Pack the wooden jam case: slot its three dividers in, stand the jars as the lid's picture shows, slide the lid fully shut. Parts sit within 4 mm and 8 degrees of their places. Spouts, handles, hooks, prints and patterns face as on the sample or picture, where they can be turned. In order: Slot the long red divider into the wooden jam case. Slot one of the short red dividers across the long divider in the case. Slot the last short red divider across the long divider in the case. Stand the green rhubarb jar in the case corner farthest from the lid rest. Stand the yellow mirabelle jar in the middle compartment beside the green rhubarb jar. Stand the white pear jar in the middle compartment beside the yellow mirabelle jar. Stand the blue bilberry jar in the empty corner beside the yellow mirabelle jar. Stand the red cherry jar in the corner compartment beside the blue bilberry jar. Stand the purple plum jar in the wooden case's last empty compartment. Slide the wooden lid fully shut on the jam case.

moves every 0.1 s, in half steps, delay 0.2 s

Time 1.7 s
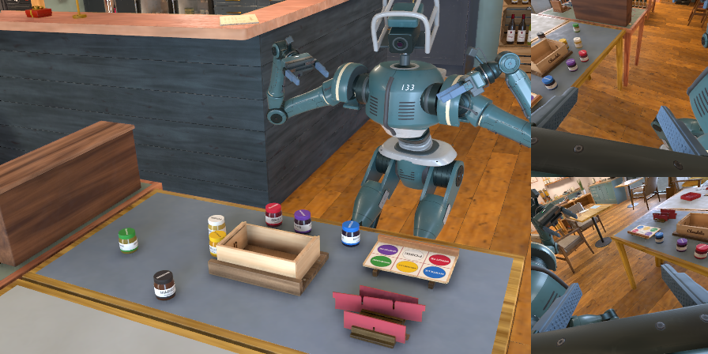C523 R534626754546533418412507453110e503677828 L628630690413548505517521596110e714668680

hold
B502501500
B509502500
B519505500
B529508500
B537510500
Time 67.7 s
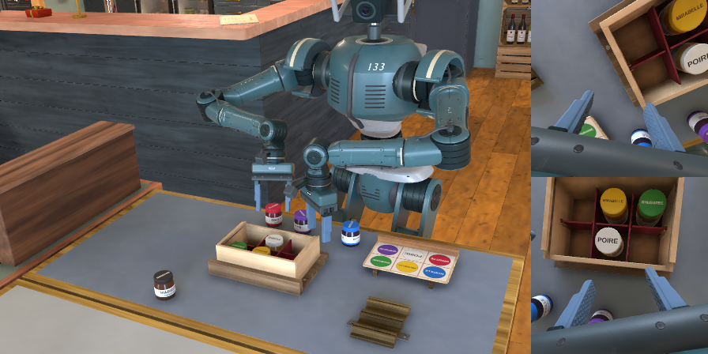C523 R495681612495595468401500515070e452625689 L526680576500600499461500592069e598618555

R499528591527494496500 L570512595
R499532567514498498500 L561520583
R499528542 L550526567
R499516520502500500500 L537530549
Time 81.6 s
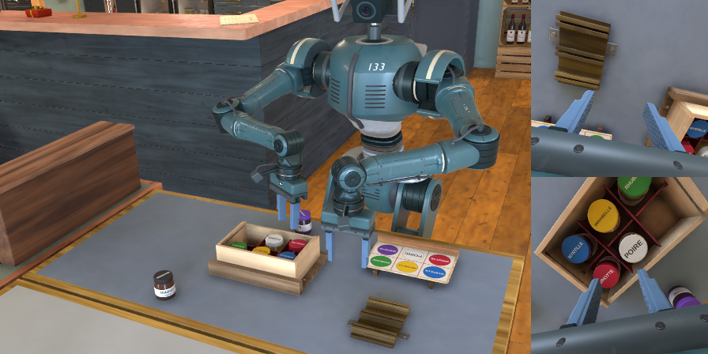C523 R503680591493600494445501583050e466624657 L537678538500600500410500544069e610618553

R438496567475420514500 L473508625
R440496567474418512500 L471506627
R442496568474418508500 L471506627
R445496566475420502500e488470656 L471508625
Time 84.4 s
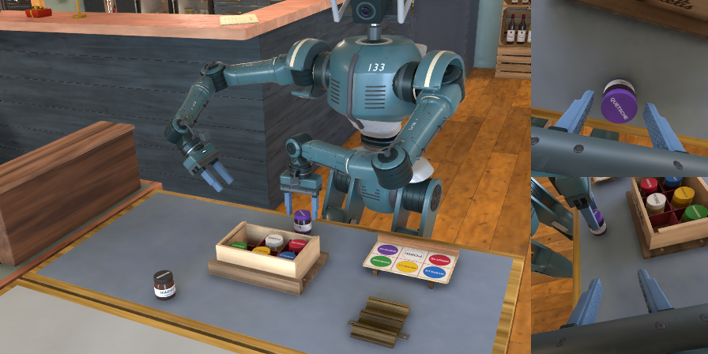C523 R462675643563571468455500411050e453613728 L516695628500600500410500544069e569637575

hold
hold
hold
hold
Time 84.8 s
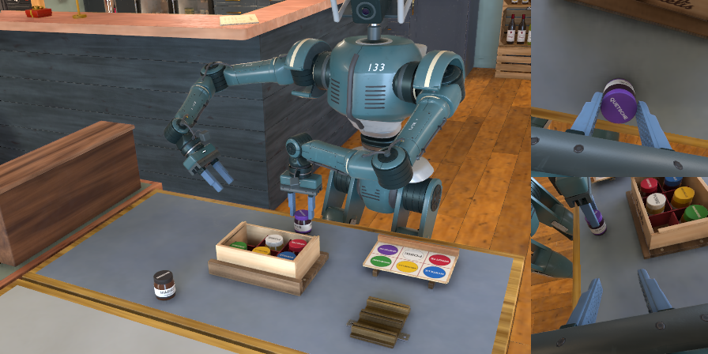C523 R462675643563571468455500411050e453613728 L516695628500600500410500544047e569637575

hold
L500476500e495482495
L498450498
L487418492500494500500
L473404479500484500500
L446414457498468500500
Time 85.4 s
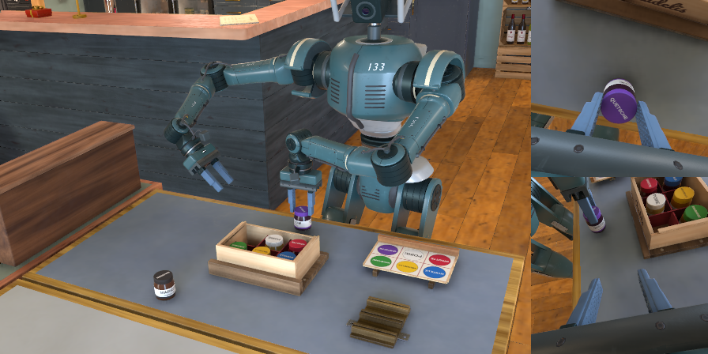C523 R461675643563571468454500411050e453613728 L516692628500600500410500544046e568634574

L423440439500452500500
L409468426500444500500
L404486421500442502500
L404496421498442502500
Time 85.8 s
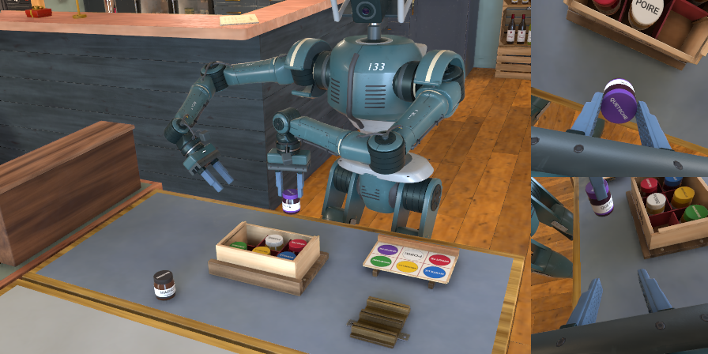C523 R462675643563571468454500411050e453613728 L506674620500600500403500524046e564626574

L409498426498444502500
L428496444500456502500
L450498459500470502500
R500500500 L475500480498486502500
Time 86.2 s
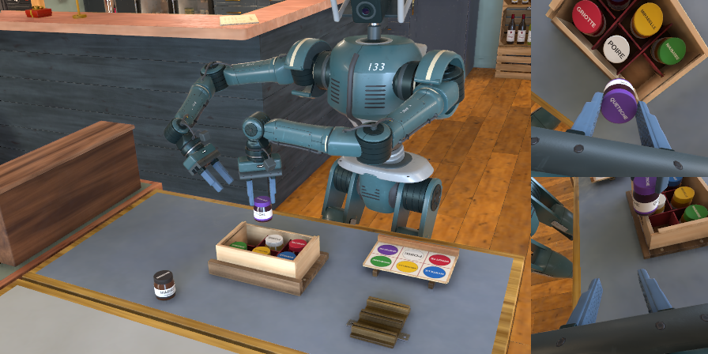C523 R462675643563571468455500411050e453613728 L487672604501600500401501483046e557622580

L491500492498496502500
hold
hold
L502510500502498500500
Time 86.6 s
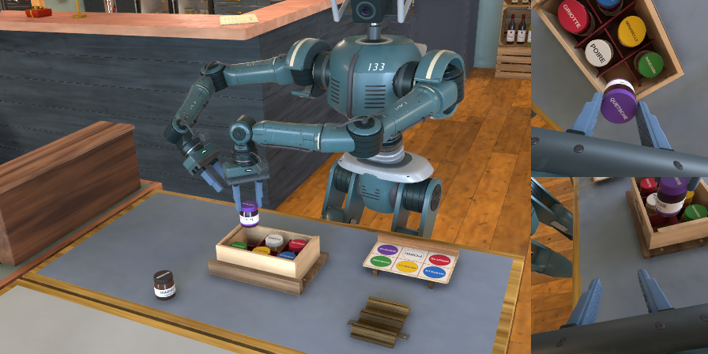C523 R461675643563571468454500411050e453613727 L480672599500600500405500470046e553620583

L504524501
L504544501
L502558500500498500500
L500564500
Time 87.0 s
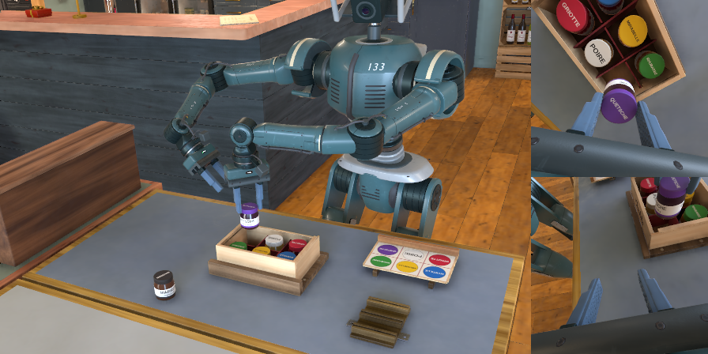C523 R461675643563571468454500411050e453613727 L480674599500600501405500469046e554621583

L500562502
L500550500
L500538500
L500526500
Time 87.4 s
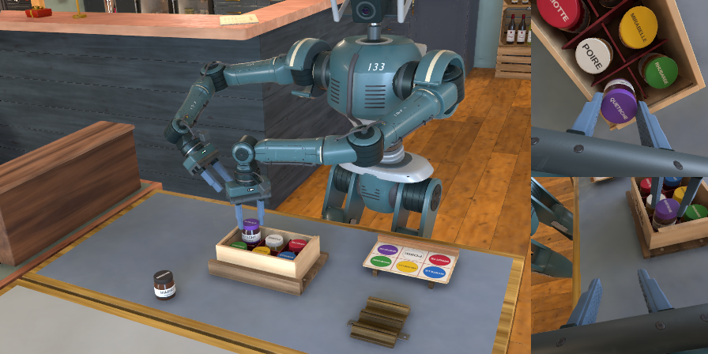C523 R461675643563571468454500411050e453613727 L481686599500600501405500468046e554627585

L500520502
L500510500
hold
hold
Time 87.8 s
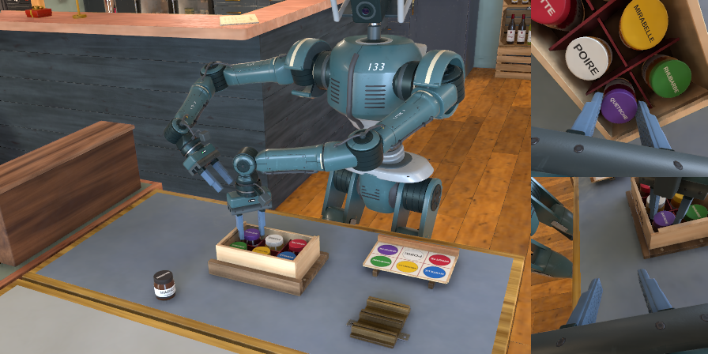C523 R461675643563571468455500411050e453613727 L481694599500600501405500468046e554630587

L500502500500500500510
L500502500500500500504
hold
hold
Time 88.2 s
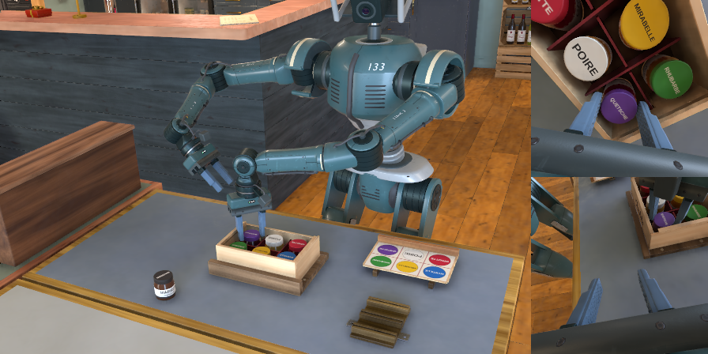C523 R461675643563571468454500411050e453613727 L481695599500600501405500468053e554630587

L500490500
L500474500
L500456500
L500444500
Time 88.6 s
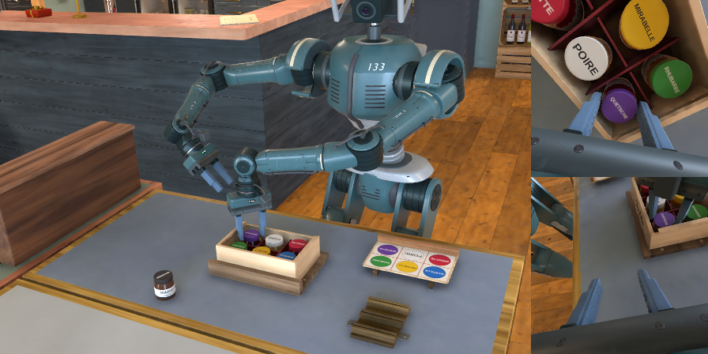C523 R461675643563571468454500411050e453613727 L481694599500600501405500468050e554630587

R511502496500500500490 L508440491496514499500
R533502487 L520442477486538498500
R561506476 L532454463478562496500
R587508466 L538468454472578497500
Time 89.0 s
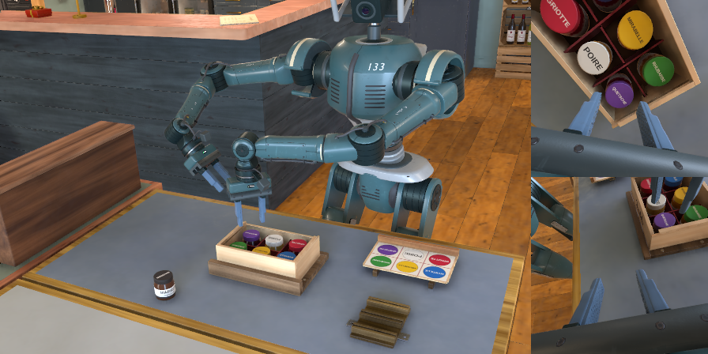C523 R463676642563571468454500411041e453613727 L482682598500600498403499475050e554625584

R604510458 L541478450469586503500
R613508454 L539480450468588507500
R615510454 L536480453471590514500
R617510454 L533480457475590518500
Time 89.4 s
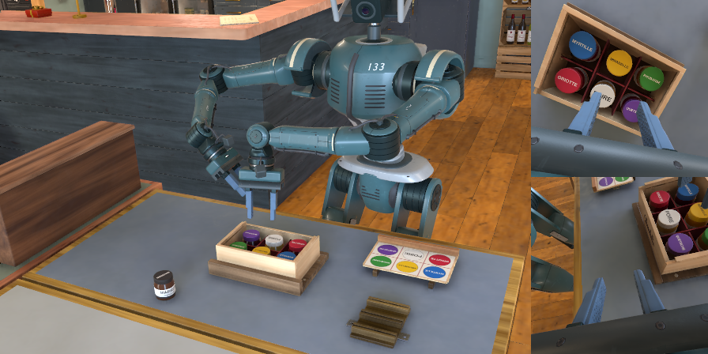C523 R481677635563571468455500411040e452615725 L489675588492597479405499531050e561618574

R617510454 L533478459478590521500
R615510452e492520424 L535478461480588523500
R613510454 L534478465485588528500
R611510455 L533478469491588529500
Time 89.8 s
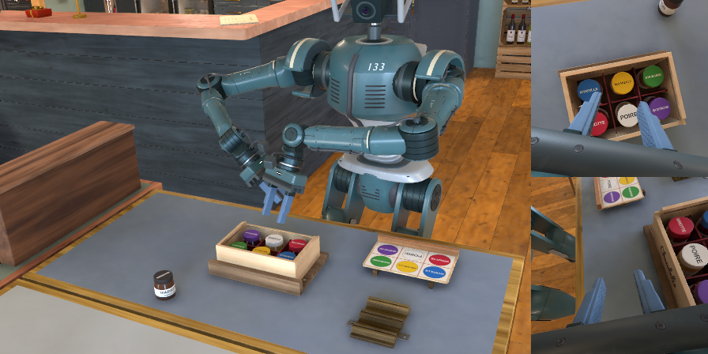C523 R506680625563571468455500411040e450620714 L496670579463590476443499582050e580614560

R602508460 L531480473495580528500e615486478
R584506467 L526482480500566524500e589480488
R570506471 L521484483503556521500
R563506474 L521484485503552519500
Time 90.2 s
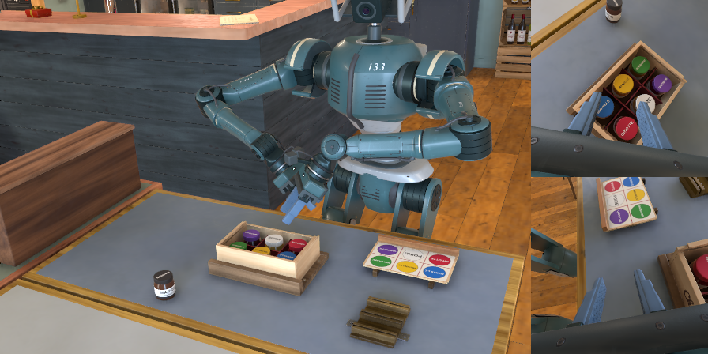C523 R529682616563571468455500411040e451625695 L503666573438579500499500600050e606612552

R565506472 L523484485503550519500
R567506473 L523484485505550517500e535544508
R565506472 L524486488508552515500e522562512
R576508468 L524486490510550516500e508564513
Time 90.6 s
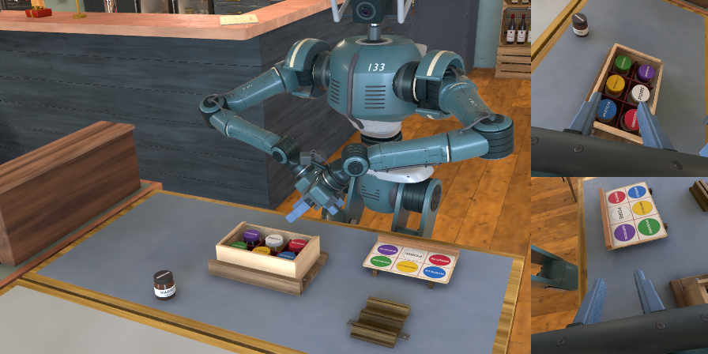C523 R543683610563571468455500411040e455629682 L508663569433570525535500594050e618612552

R596510461 L522486491508544515500e496550512
R611510455 L515490494506532511500
R613510454 L509494497
R606514457
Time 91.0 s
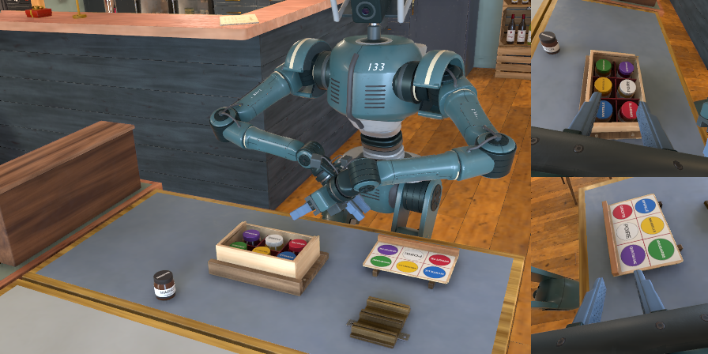C523 R561685603563571468455500411040e463635667 L513660567438561550563500577050e621624555

R593522463e579526440
R572530471
R550532478
R529524486
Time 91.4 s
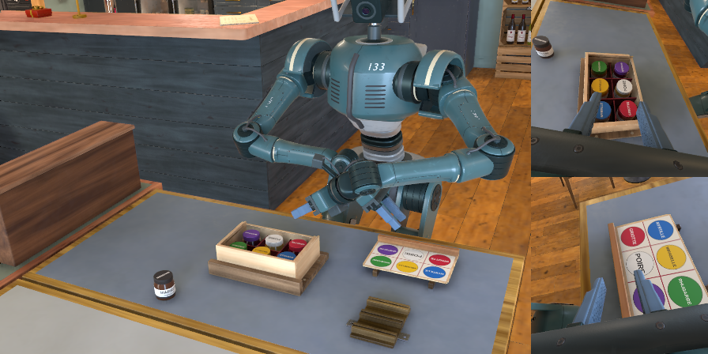C523 R582688595563571468455500411040e481642651 L514659567440559553566500575050e620625555

R511512496
hold
R500500500
R500500500502500500500
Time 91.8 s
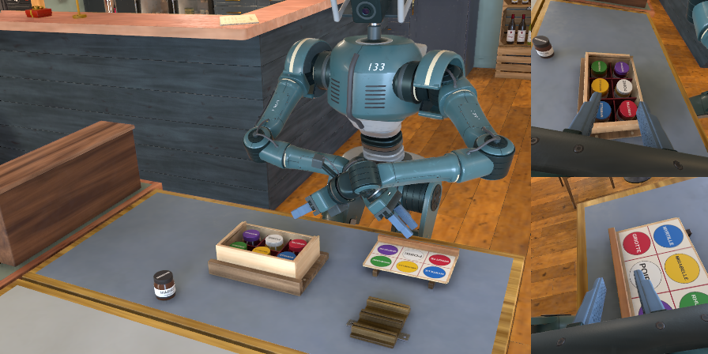C523 R588692592563571468455500411040e488645648 L514659567440560553566500575050e620625555

hold
hold
hold
R508514499
R515528496
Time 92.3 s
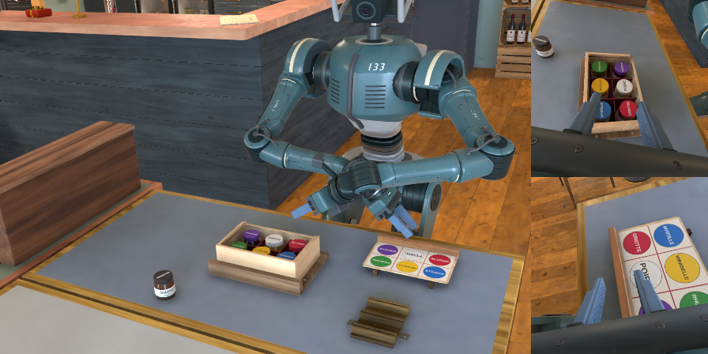C523 R588692592563571468455500411040e488645647 L514659567440560553566500575050e620625555

R519534495
R515530492
R513526494
R511522494
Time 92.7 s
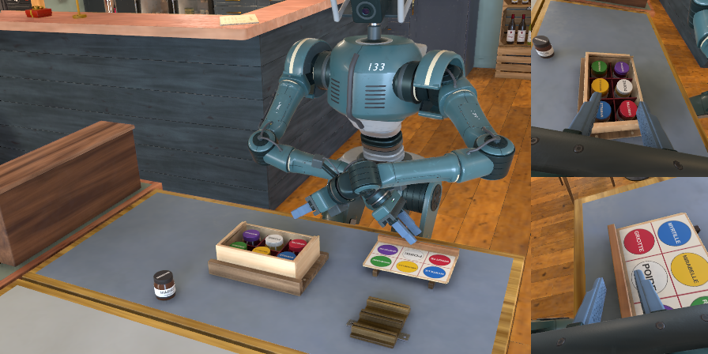C523 R591698591563571468455500411040e491647647 L514659567440560553566500575050e620625555

R507512497
R502504498
hold
R500500500500502500460
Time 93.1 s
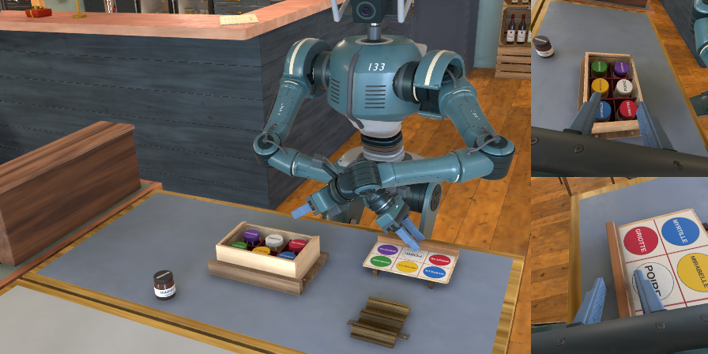C523 R592701591563571468455500411040e495649647 L514659567440560553566500575050e620625555

hold
hold
hold
hold
hold
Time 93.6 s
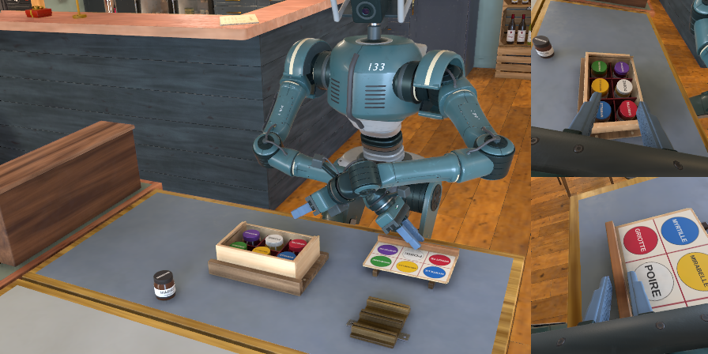C523 R592701591563571468454500411019e495650647 L514659567440560553566500575050e620625555

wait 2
R500492500
R500480500
R498454500
R493432505
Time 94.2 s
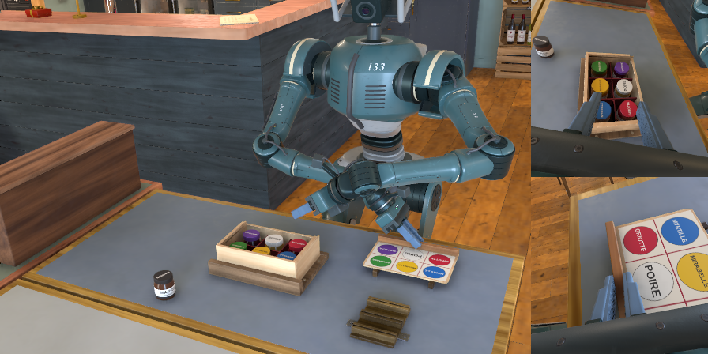C523 R592701591563571468454500411012e495650647 L514659567440560553566500575050e620625555

R475414516
R450414530500498500500e438456510
R423438546e415460535
R405468557e407470560
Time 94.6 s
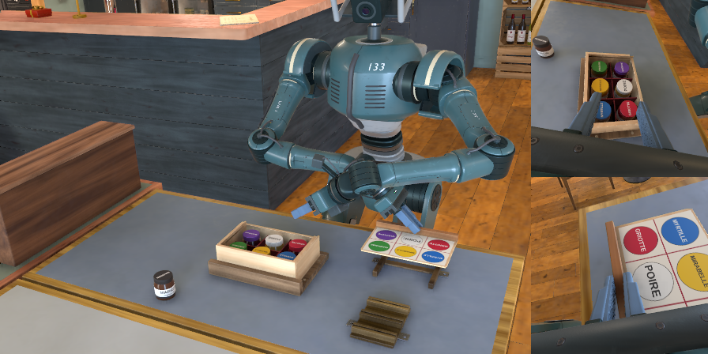C523 R590688592563571468454500411012e490645646 L514659567440560553566500575050e620625555

R399486562e406476580
R397492562e412472589 L500500500
R397500562500498500500e417468598
R396506564e426466605
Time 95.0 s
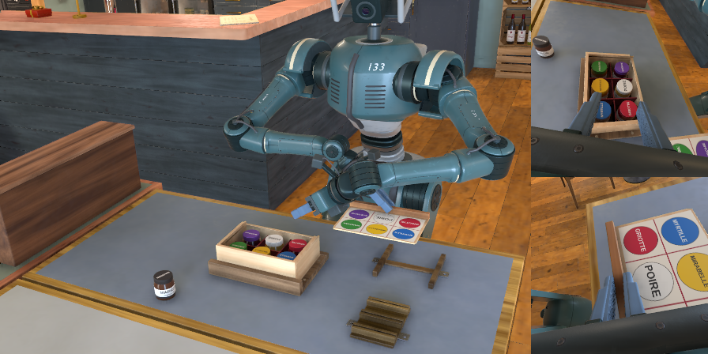C523 R572679603563571468454500411012e472638657 L514659567440560553566500575050e620625555

R396510564e437464613
R397514562e448462617
R397520562e460462619
R397522560
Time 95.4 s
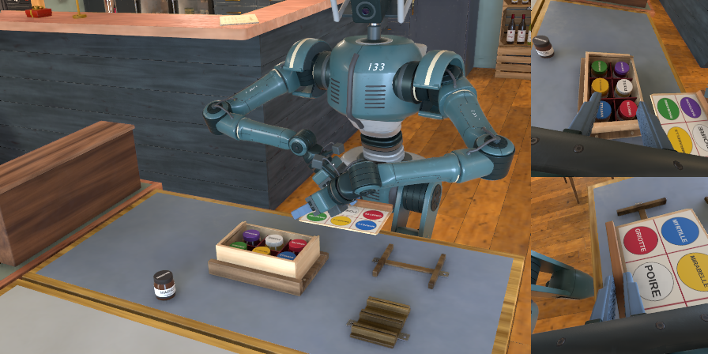C523 R553679614563571468455500411012e456631678 L514660567440560553566500575050e620625555

R401524557
R410524552500498500500
R432522542
R453516529
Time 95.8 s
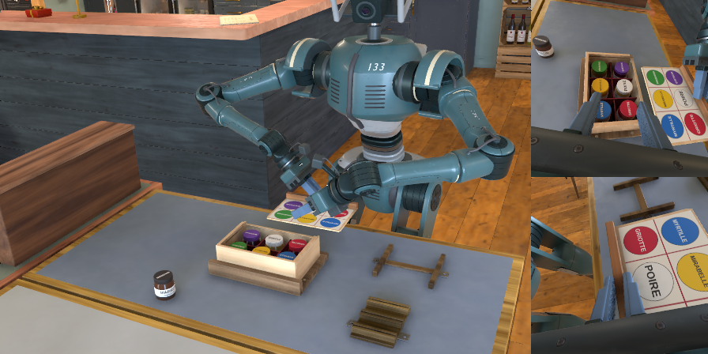C523 R529683628563571468455500411012e450624703 L514660567440560553566500575050e620625555

R475510514
hold
hold
hold
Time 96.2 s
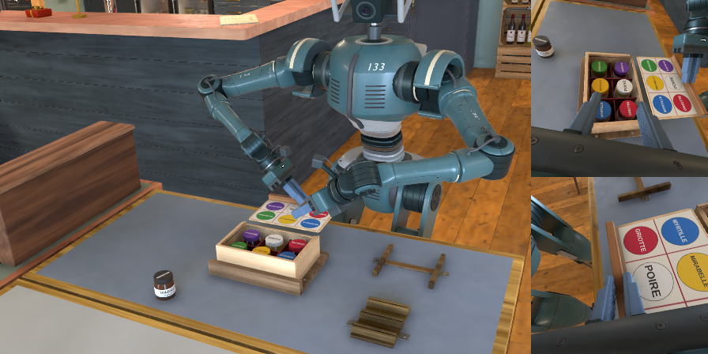C523 R518687635563571469456500410012e451622715 L514660567440560553566500575050e620625555

R501500496
R499500492500502500500
R498500489
R498502488500502500500
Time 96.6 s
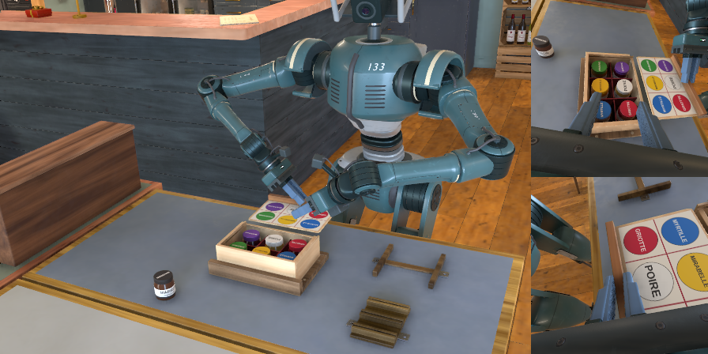C523 R518687634563571469456501410012e451622714 L514660567440560553566500575050e620625555

R498502488500502500500
R498500489
R496500489
R494502489
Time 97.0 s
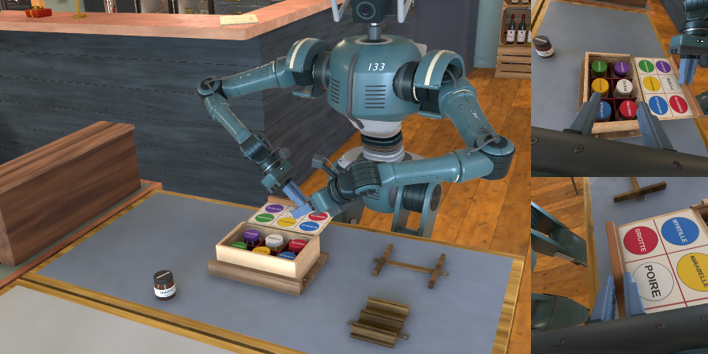C523 R518687632563571468454501411012e451622712 L514660567440560553566500575050e620625555

R493504491
R495504491
R494504489
R494504489
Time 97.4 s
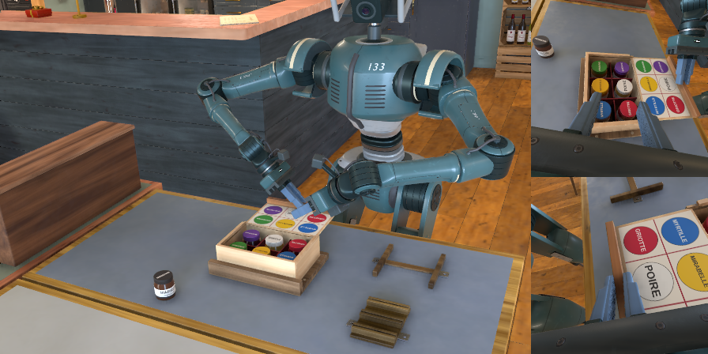C523 R517688630563571468454501411012e451623711 L514660567440560553566500575050e620625555

R492502487
R494500487
R492500487
R492500487
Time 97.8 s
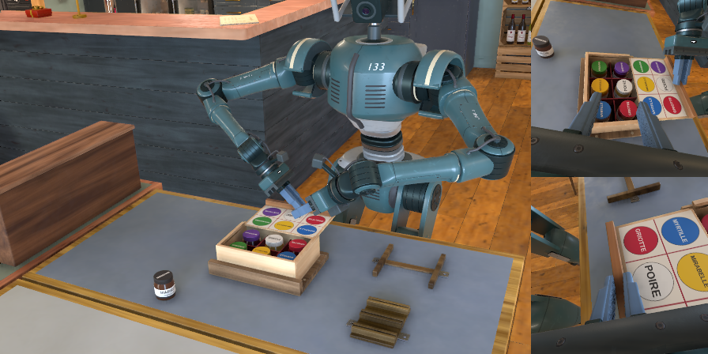C523 R516688628563571468454500411012e450623710 L514659567440560553566500575050e620625555

R492500487
hold
hold
hold
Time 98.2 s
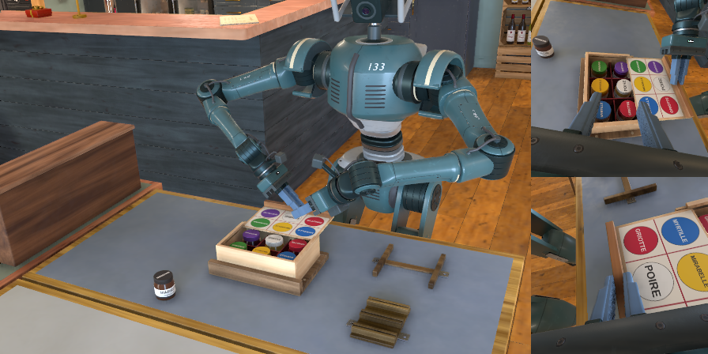C523 R515688626563571468454501411012e450624708 L514660567440560553566500575050e620625555

R489500480e499498484
R478500460e497496469
R469498442e499502459
R466498434
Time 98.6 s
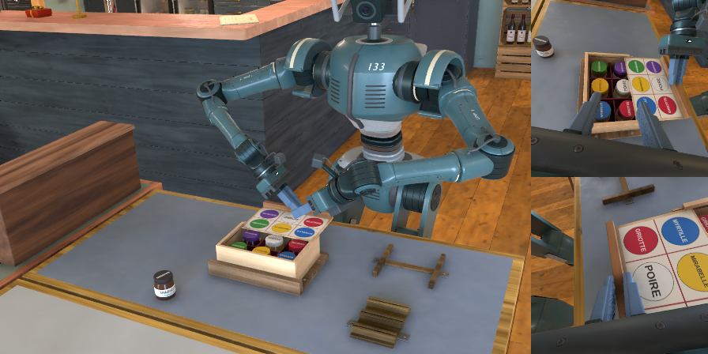C523 R514688625563571468454501411012e450624707 L514659567440560553566500575050e620625555

R463500429
R461500429
R463500429
R466498434
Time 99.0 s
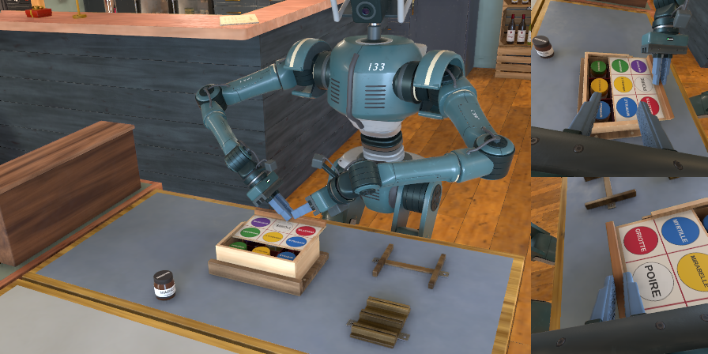C523 R507688611563571469455501411012e451625698 L514659567440560553566500575050e620625555

R474500451
R481500466
R487500478
R491500482
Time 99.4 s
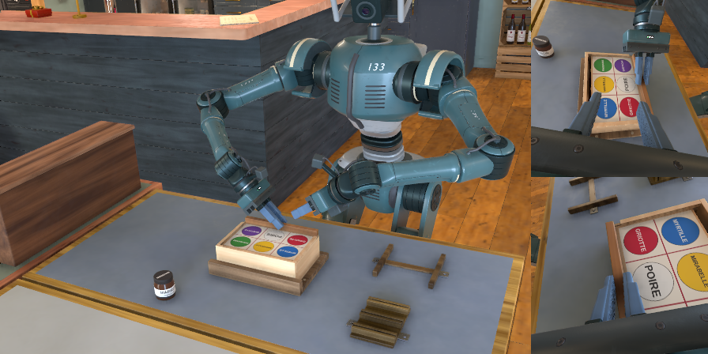C523 R501688600563571469455501411012e452627689 L514660567440560553566500575050e620625555

R492500487
hold
hold
R497500495
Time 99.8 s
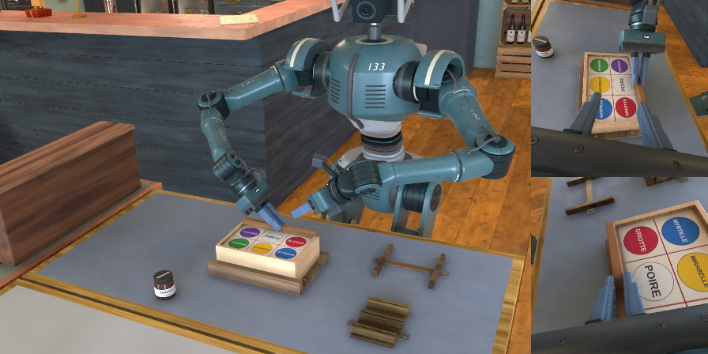C523 R501688599563571469455501411012e453627687 L514659567440560553566500575050e620625555

R500500500500500500514
hold
R500500500
hold
R500496502
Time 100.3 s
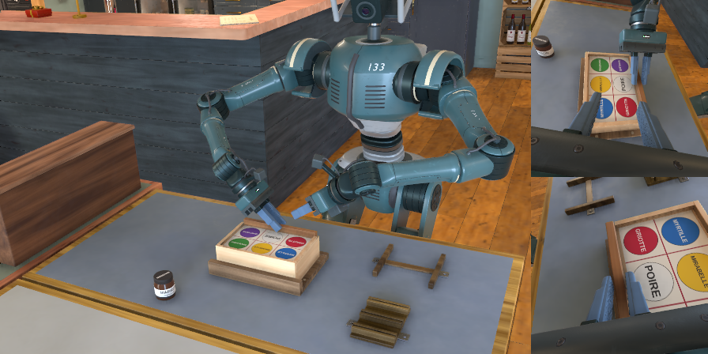C523 R501688599563571469455502411023e453627687 L514660567440560553566500575050e620625555

R500474502
R498446502
R487426508e485456516
R471418517500500500540
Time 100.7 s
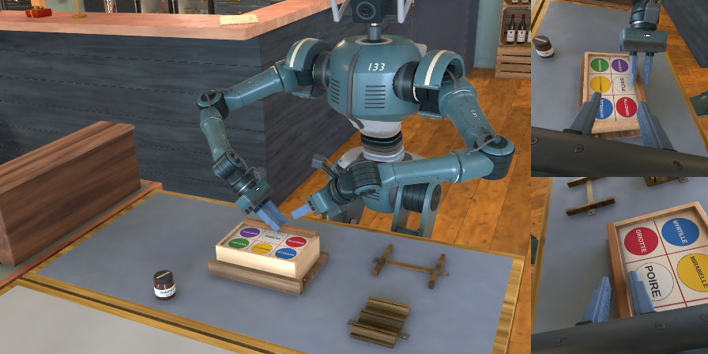C523 R501686599563571469455502411026e452626687 L514660567440560553566500575050e620625555

R446418530500500500540
R433424536500500500540
R442442531500500500540
R460462522500498500540
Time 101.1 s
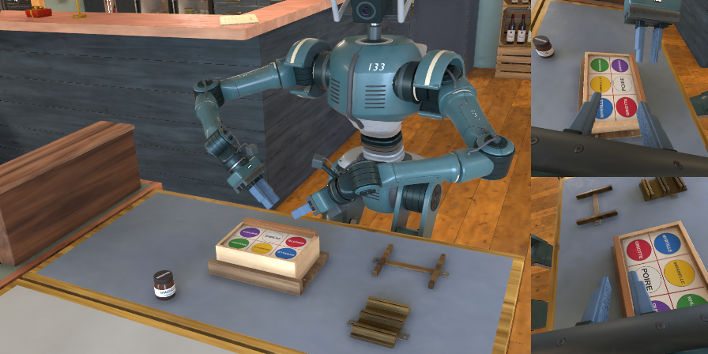C523 R494670602563571469454501411026e449618693 L514660567440560553566500575050e620625555

R480482511500498498539
R493494503
R500500500
hold
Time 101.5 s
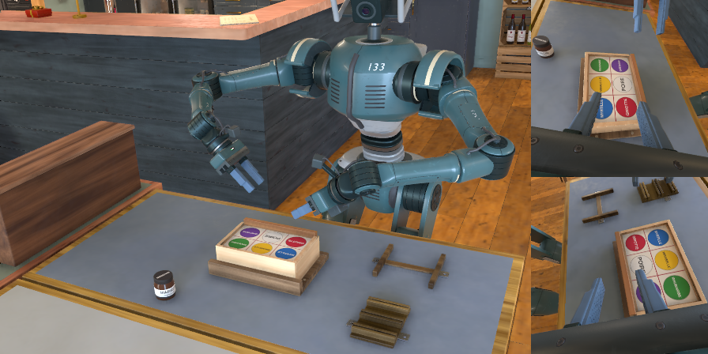C523 R485661607563571469455501411044e448614699 L514660567440560553566500575050e620625555

hold
hold
hold
hold
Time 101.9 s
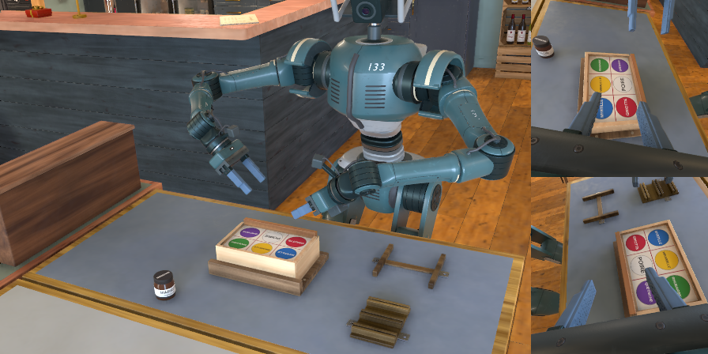C523 R485661607564570469455501411070e448614699 L514660567440560553566500575050e620625555

hold
hold
hold
hold
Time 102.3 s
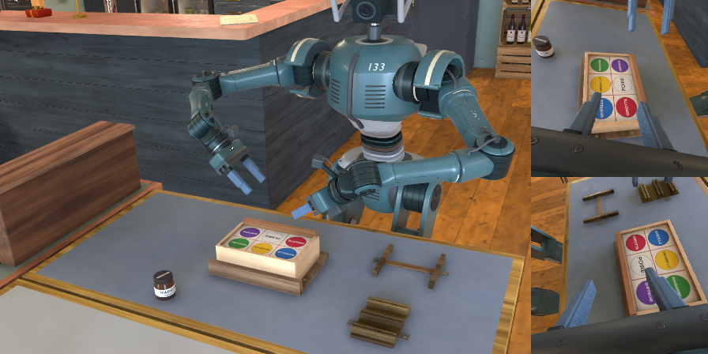C523 R485661607564570469455501411070e448614699 L514660567440560553566500575050e620625555

hold
hold
hold
hold
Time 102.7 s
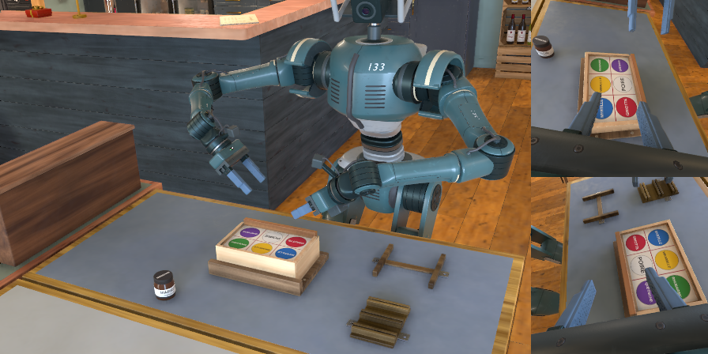C523 R485661607564570469455501411070e448614699 L514660567440560553566500575050e620625555

done
